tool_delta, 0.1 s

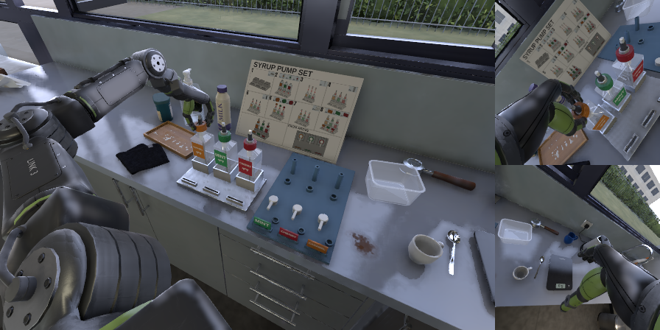R 492 206 210, 0 100 0, 74 0 67, 96, tips 15 -12 123, 21 106 124, 4 106 125, -13 107 122, -28 104 102. L -145 395 649, 0 100 0, -78 0 -62, 28, tips 15 -25 124, 24 -68 125, 5 -68 124, -10 -43 56, -22 -42 51. Base. Head 48 41. Camera 578, 0 65 76, 100 0 0

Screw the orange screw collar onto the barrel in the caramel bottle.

R501501500 L499501506500500544485t503466487i498515495m501513495r500500500l501501501 B500500500
